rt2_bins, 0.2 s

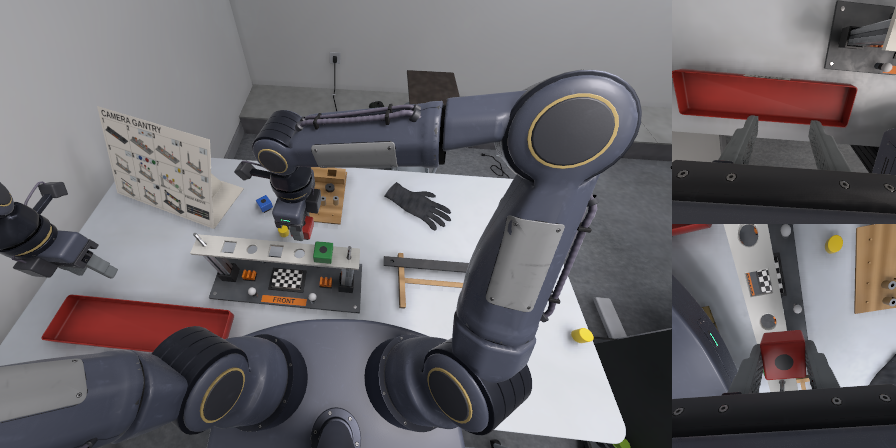R 341 76 300, 0 -1 -100, 98 -19 0, 41. L 243 479 289, 0 0 -100, -9 -100 0, 54. Base. Head 0 58. Camera 41 2 786, 53 0 -85, 0 -100 0

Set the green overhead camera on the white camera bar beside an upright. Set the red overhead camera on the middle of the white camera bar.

0 121 160 119 128 128 138 189 128 128 128 128 128 128 130 128 128 128 128 128
